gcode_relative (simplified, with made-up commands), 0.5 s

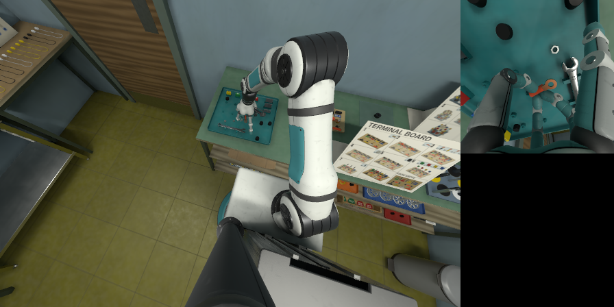R 524 266 45, 0 0 -100, -25 97 0, 9, tips 0 -12 132, 102 -33 138, 7 10 133, -8 11 133, -103 -33 137. Base. Camera -4 204 818, 35 10 -93, 28 -96 0

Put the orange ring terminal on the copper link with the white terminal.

G91 G1 X10.5 Y-43.9 Z20.2 A0.6 B0.1 C-15.8 S0.0
